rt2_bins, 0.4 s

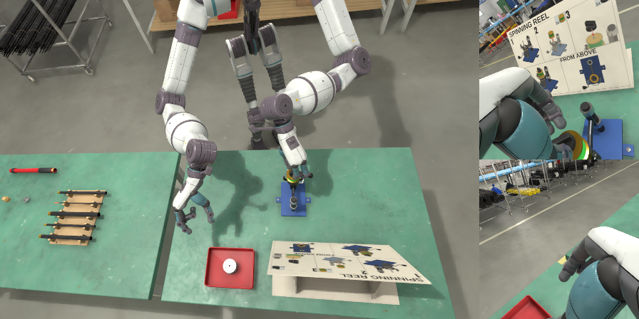R 776 -545 205, 65 4 -76, 7 -100 0, 39, tips 22 17 153, 22 99 155, 9 55 92. L 714 -160 180, 8 0 -100, -99 -15 -8, 25, tips 22 -36 153, 30 -81 154, 6 -82 154. Base. Camera 1130 -372 1098, -51 4 -86, 35 92 -16

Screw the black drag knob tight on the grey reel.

0 128 128 128 128 128 128 170 128 128 128 128 128 128 128 128 128 133 132 129 128 128 118 191 128 128 128 128 128 128 128 129 128 128 128 128
